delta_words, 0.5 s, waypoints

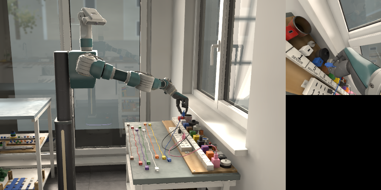R 273 503 1895, 8 89 -44, 99 -3 11, 4, tips 18 34 124, 15 60 126, 7 45 63, -10 43 56, -22 42 51. Base. Camera 1434, 0 20 98, 100 -1 0

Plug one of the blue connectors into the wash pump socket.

R right 20 down 39 near 6 tipnear 2 close 4t501512497i502489496m500500501r500500500l501500500 B500500500
